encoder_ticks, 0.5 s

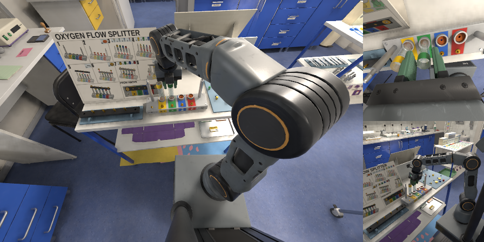R joints -32 3 101 -5 67 28, 421 211 129, 18 1 -98, 10 -99 0, 32. Torso joints 302. Base. Camera 8 166 495, 52 -1 -86, -1 -100 0
1679,2080,3194,1989,2816,2370,32,302,0,0,2048

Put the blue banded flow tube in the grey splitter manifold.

1761,2062,3141,1994,2854,2281,38,302,0,0,2048
